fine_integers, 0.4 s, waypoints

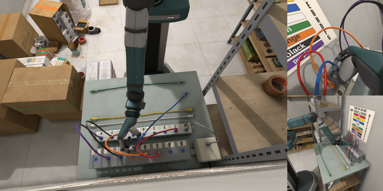R 810 -63 164, 82 49 -29, 51 -86 0, 0, tips 16 38 106, 20 54 108, 6 45 63. Base. Camera 884 -10 827, -44 -3 -90, -1 100 -3
80975,-6266,16395,-22139,-6049,-16436,0,1629,3758,10604,2023,5391,10839,617,4510,6250,0,0,0

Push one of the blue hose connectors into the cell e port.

83151,-6457,15259,-22138,-6065,-16437,0,1891,5036,9902,2116,4190,10044,617,4488,6273,0,-1,-1
